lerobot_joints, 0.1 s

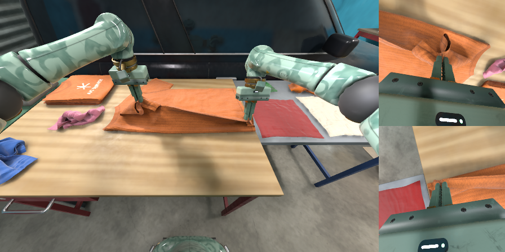R joints 105 27 -99 57 157 -133 80, 571 -243 881, -42 -1 -91, 1 100 -1, 3. L joints 105 31 -82 76 133 -123 88, 606 199 948, -1 0 -100, 0 100 0, 4. Torso joints 221. Base. Head 0 49. Camera 197 0 1251, 66 0 -75, 0 -100 0
{"right_j1.pos": 105.0, "right_j2.pos": 27.1, "right_j3.pos": -99.3, "right_j4.pos": 57.2, "right_j5.pos": 156.7, "right_j6.pos": -132.8, "right_j7.pos": 79.9, "right_grip.pos": 3, "left_j1.pos": 105.4, "left_j2.pos": 31.3, "left_j3.pos": -82.0, "left_j4.pos": 76.0, "left_j5.pos": 132.8, "left_j6.pos": -123.5, "left_j7.pos": 87.9, "left_grip.pos": 4, "t1.pos": 220.5, "forward.pos": 0.0, "left.pos": 0.0, "turn_left.pos": 0.0, "pan.pos": 0.0, "tilt.pos": 48.7}

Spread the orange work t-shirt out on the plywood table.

{"right_j1.pos": 106.4, "right_j2.pos": 29.4, "right_j3.pos": -99.9, "right_j4.pos": 62.4, "right_j5.pos": 158.1, "right_j6.pos": -132.4, "right_j7.pos": 82.4, "right_grip.pos": 0, "left_j1.pos": 108.9, "left_j2.pos": 32.1, "left_j3.pos": -84.7, "left_j4.pos": 77.6, "left_j5.pos": 141.0, "left_j6.pos": -127.1, "left_j7.pos": 91.8, "left_grip.pos": 5, "t1.pos": 220.5, "forward.pos": 0.2, "left.pos": 0.0, "turn_left.pos": 0.0, "pan.pos": 0.0, "tilt.pos": 48.6}
